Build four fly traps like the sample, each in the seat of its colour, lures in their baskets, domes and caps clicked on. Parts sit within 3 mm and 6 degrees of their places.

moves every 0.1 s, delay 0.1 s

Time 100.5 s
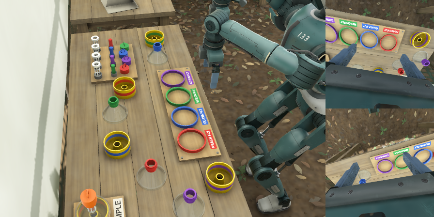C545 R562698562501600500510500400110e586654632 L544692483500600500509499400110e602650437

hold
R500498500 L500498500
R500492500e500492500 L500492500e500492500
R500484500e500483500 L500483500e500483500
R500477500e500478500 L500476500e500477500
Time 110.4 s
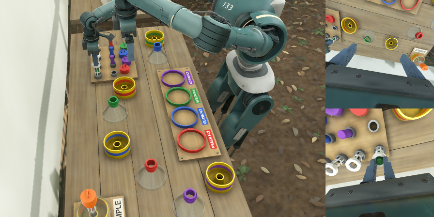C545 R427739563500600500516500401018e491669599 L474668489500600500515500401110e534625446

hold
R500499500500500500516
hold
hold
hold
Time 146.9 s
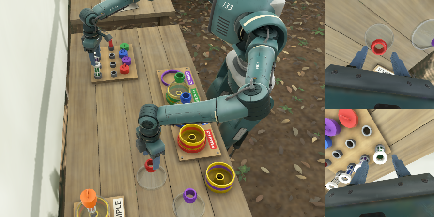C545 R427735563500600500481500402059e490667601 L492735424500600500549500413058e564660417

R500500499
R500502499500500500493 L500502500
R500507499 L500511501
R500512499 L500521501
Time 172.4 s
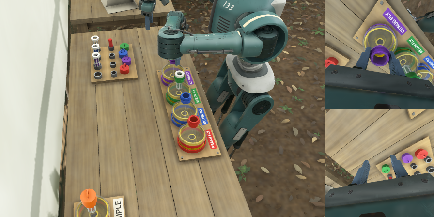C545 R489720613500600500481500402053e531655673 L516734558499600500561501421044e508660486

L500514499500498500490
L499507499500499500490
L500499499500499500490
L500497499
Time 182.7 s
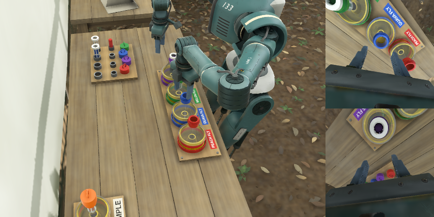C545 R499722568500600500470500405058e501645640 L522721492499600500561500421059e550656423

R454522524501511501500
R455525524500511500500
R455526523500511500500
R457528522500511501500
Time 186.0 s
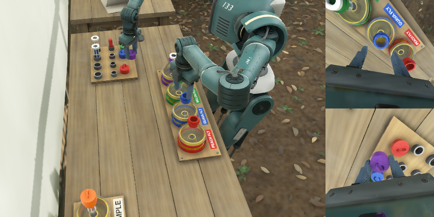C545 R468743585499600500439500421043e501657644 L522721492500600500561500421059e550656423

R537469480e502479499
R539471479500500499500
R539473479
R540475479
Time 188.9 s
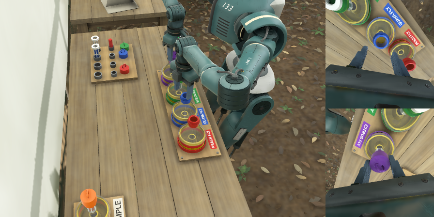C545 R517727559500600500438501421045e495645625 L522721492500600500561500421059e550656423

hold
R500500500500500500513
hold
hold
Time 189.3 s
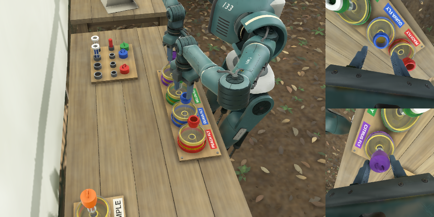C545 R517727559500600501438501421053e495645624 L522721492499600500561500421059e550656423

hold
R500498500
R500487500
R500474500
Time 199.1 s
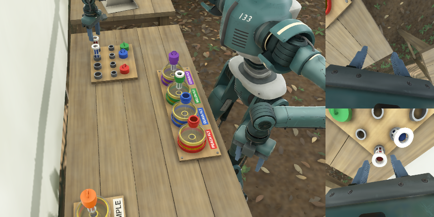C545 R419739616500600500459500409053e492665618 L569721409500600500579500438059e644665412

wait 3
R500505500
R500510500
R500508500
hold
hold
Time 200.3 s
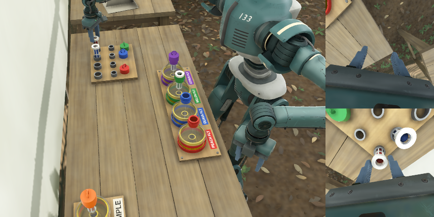C545 R419741616500600500459500409038e491667617 L569721409500600500579500438059e644665412

R500498500500500500497
R500486500e499489502
R500471500
R503457496
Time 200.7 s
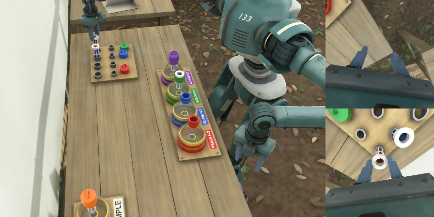C545 R419738616500600500459500409037e491665618 L569721409500600500579500438059e644665412

R508450491
R516453480
R523461470
R528470463
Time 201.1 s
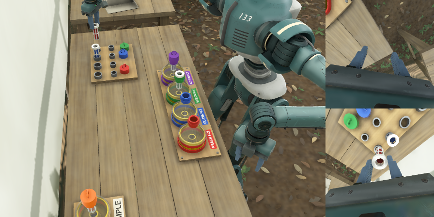C545 R425717608499600500460500409037e497652627 L569721409500600500579500438059e644665412

R531476459
R532482457
R533485456e504490503
R533488455e502489499
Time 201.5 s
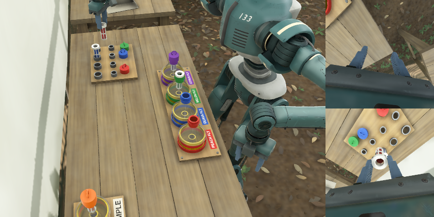C545 R436709592499600500459500409037e500649630 L569721409500600500579500438059e644665412

R534490454e499490495
R534491454e497491492
R534492454e495491489
R535493454e493491485
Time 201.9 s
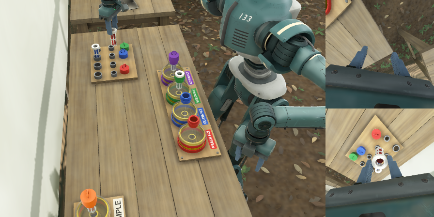C545 R451704573500600501459500409037e500644629 L569721409500600500579500438059e644665412

R535495455e493490483
R534496454e491491479
R534496454e491489476
R535497454e491488472
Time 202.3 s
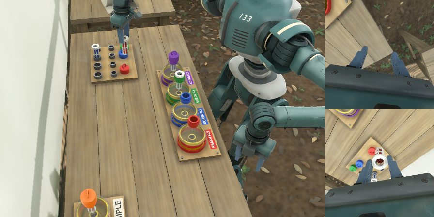C545 R465702553500600501459500409037e497640622 L569721409500600500579500438059e644665412

R535497454e491489469
R535498454e491489465
R535499454e493489462
R535500454499500500500e494492460
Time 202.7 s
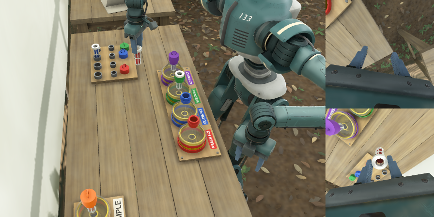C545 R480701534500600501459501409037e493635608 L569721409500600500579500438059e644665412

R535500454e496492457
R535500454e499492455
R535501454e502493453
R535502454e504496452
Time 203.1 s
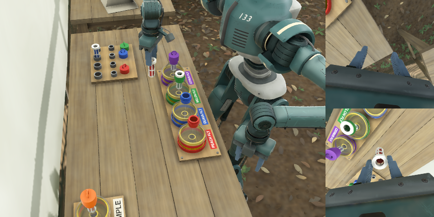C545 R494701514500600501459501409037e491631589 L569721409500600500579500438059e644665412

R535502455499500499500e507497452
R535502455
R535502455
R535503455
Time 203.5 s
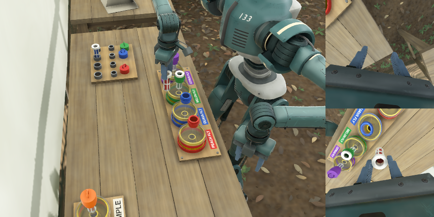C545 R508702494500600500459501409037e493630568 L569721409500600500579500438059e644665412

R535504455
R535505455
R534506456e527507455
R531507460e527508460
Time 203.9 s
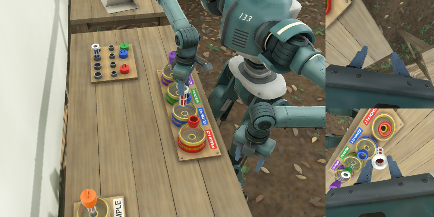C545 R523704475500600501459501409037e501633547 L569721409500600500579500438059e644665412

R525508467e524509468
R515505481
R504502494
hold
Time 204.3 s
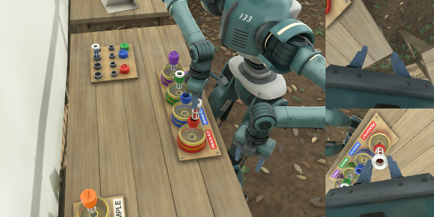C545 R532706463500600501459501409037e511636533 L569721409500600500579500438059e644665412

hold
R500500500
hold
R499501501
R497503502
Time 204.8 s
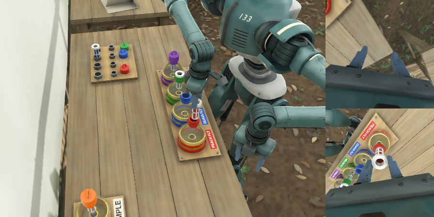C545 R532706463500600500459500409037e511636533 L569721409500600500579500438059e644665412

R497505502
R498506501
R500509501
R500514500
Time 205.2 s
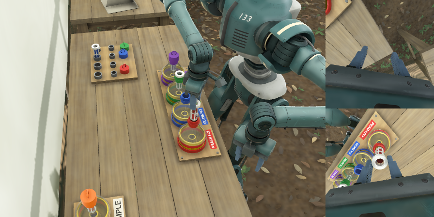C545 R530708464500600500459500409037e510637534 L569721409500600500579500438059e644665412

R500522500
R500530500
R501533500
R501532500
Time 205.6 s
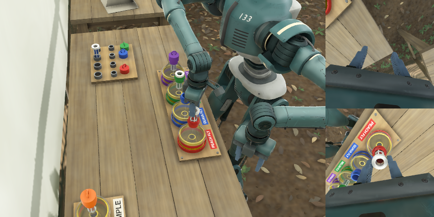C545 R531719464500600500459500409037e509641532 L569721409500600500579500438059e644665412

R500523500
hold
R500502500
hold
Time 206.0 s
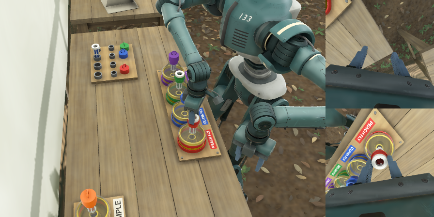C545 R531727464500600500459500409037e509646531 L569721409500600500579500438059e644665412

hold
R500500500500500500515
hold
hold
hold
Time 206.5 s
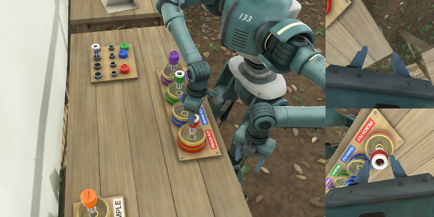C545 R531727464500600500459500409052e509646531 L569721409500600500579500438059e644665412

R500499500
R500496500
R495489505
R486479516
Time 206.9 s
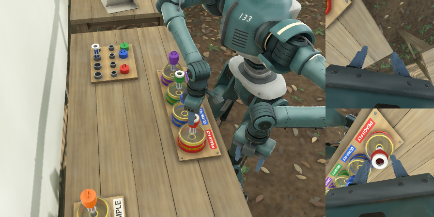C545 R531726464500600500459500409052e509646531 L569721409500600500579500438059e644665412

R476477528
R468483537
R464491541e475486542
R463495543e477489544
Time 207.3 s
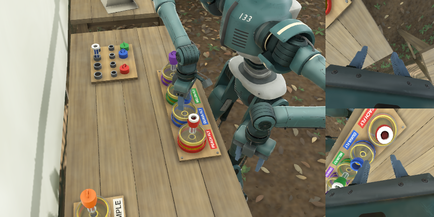C545 R520718477500600500459500409052e501639543 L569721409500600500579500438059e644665412

R463498544e480492545
R463500544
R462501544
R462502544
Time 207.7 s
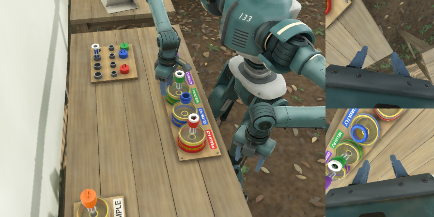C545 R505717496500600500459500409052e493636562 L569721409500600500579500438059e644665412

R463503544
R463504543
R462504544e497503544
R463505544e500503541
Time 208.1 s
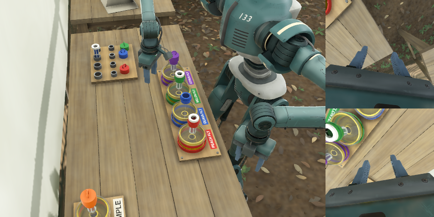C545 R490718515501600499459500409052e488637583 L569721409500600500579500438059e644665412

R463505543501500501500
R463506543
R463506544
R463506544
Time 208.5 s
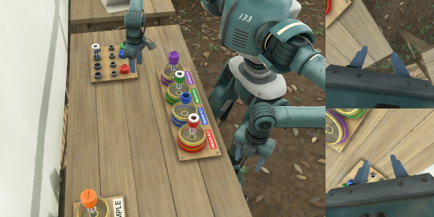C545 R474721533500600500459500409052e489640600 L569721409500600500579500438059e644665412

R463507544e506508529
R464507543e507507526
R464507543e506509522
R464508543e505510518
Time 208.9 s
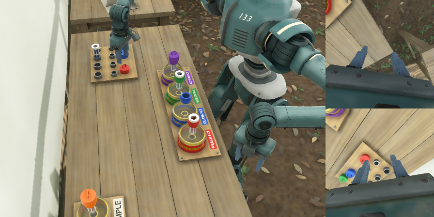C545 R459723552500600500459500409052e492644614 L569721409500600500579500438059e644665412

R463509544e504509514
R464509543
R464509543
R464509543
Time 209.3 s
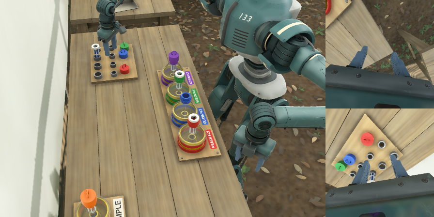C545 R442728573500600499459500409052e494649621 L569721409500600500579500438059e644665412

R464510543501500500500
R465511542
R467512539
R470512535
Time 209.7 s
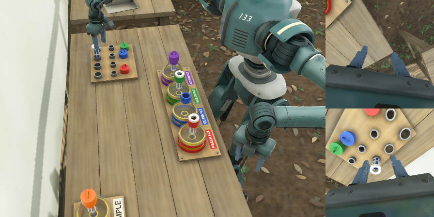C545 R427733591501600500459500409052e493656620 L569721409500600500579500438059e644665412

R479510524
R490505511
hold
hold
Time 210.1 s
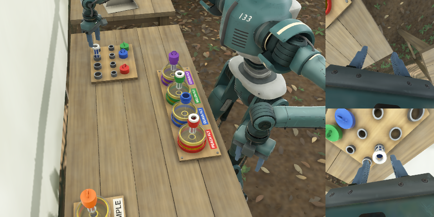C545 R422735598500600500459500409052e491659617 L569721409500600500579500438059e644665412

hold
R500506500
R500512500
R500516499
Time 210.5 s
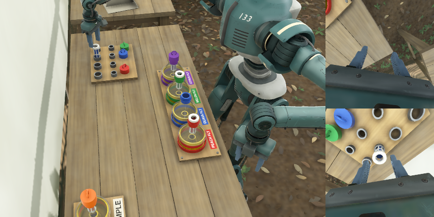C545 R422737598500600500459500409052e491659617 L569721409500600500579500438059e644665412

R500514500
R500508500
R500503500
hold
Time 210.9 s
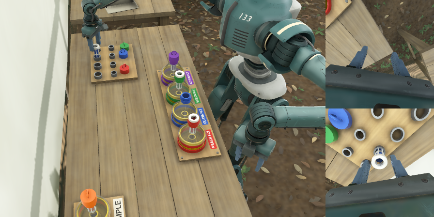C545 R422741598500600500459500409052e490662615 L569721409500600500579500438059e644665412

hold
R500500500500500500483
hold
hold
hold
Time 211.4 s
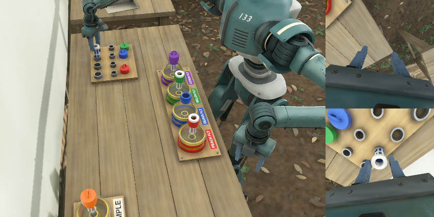C545 R422742598500600500459500409039e490662615 L569721409500600500579500438059e644665412

R500498500
R501488500
R502477498e504485506
R511472489e506479511
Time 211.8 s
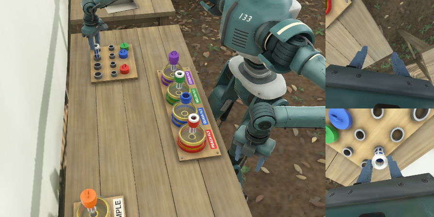C545 R422740598500600500459500409037e491661616 L569721409500600500579500438059e644665412

R522473479e509479516
R532477471e510480517
R537481466e510487516
R539484463e508494513
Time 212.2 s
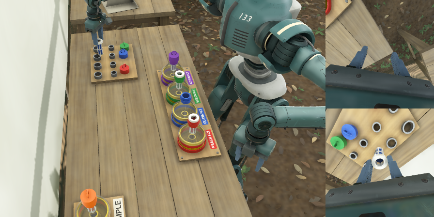C545 R430729590500600500459500409037e494652622 L569721409500600500579500438059e644665412

R539485463e506493508
R539485462
R540486462
R539487461
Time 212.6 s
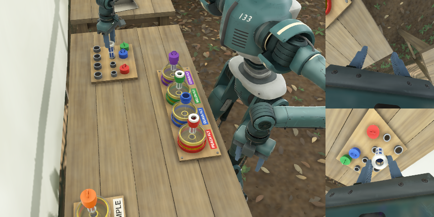C545 R447722574500600501459500409037e497649626 L569721409500600500579500438059e644665412

R539488462
R540489462
R540489462e495488485
R540489461e493486478
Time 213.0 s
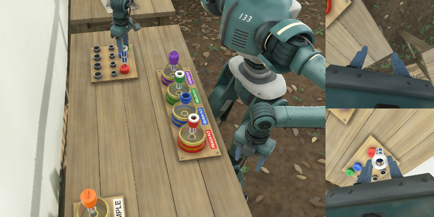C545 R463716557500600501459501409037e496645622 L569721409500600500579500438059e644665412

R540489461e493486476
R540490461499500500500e493487473
R541490461e493488469
R541491461e494488466
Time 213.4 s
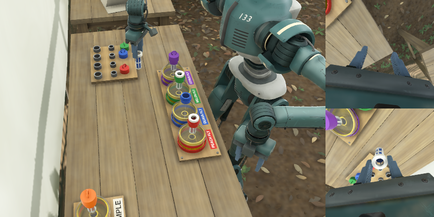C545 R480712541499600501459500409037e493639612 L569721409500600500579500438059e644665412

R541491461499500499500e496486462
R541492461
R541492461
R541493461
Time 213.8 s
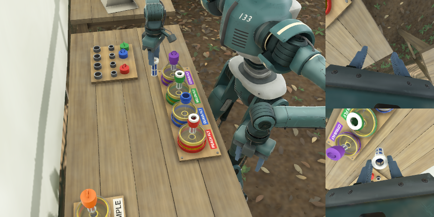C545 R497708524500600500459500409037e491634596 L569721409500600500579500438059e644665412

R541493461
R541494462e509490452
R541496462e512491452
R536501466e512496457
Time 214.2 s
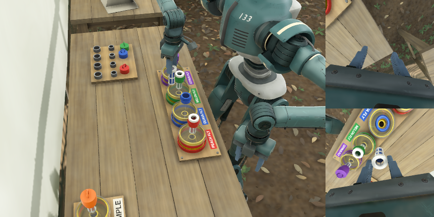C545 R516705506500600501459500409037e493629571 L569721409500600500579500438059e644665412

R530505472
R517504484
hold
R500500500
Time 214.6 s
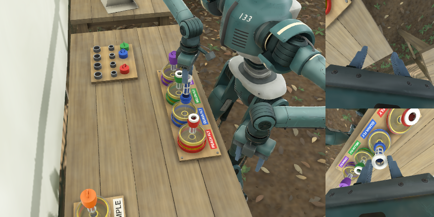C545 R526706496500600501459500409037e496629560 L569721409500600500579500438059e644665412

hold
R500501500
R498505500
R497510501
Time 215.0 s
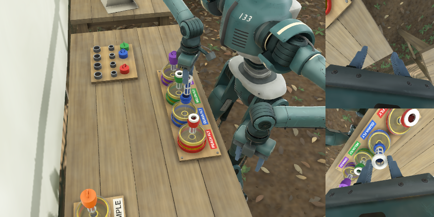C545 R526706496500600500459500409037e496629560 L569721409500600500579500438059e644665412

R498515501
R500519500
R501526500
R500534500500500500497
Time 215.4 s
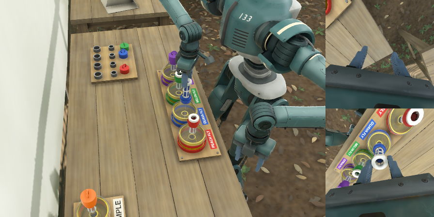C545 R526712496500600500459500409038e495632559 L569721409500600500579500438059e644665412

R500533500
R500528500
R500517500
hold
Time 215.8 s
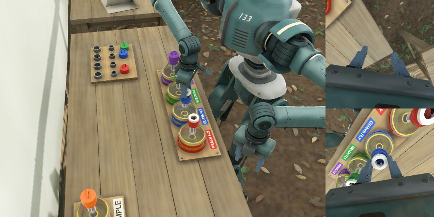C545 R526725496500600500459500409037e494639556 L569721409500600500579500438059e644665412

R500500500
hold
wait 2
R500500500500500500521
hold
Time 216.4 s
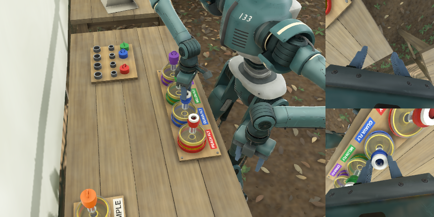C545 R526727496500600500459500409037e494640556 L569721409500600500579500438059e644665412

hold
hold
hold
hold
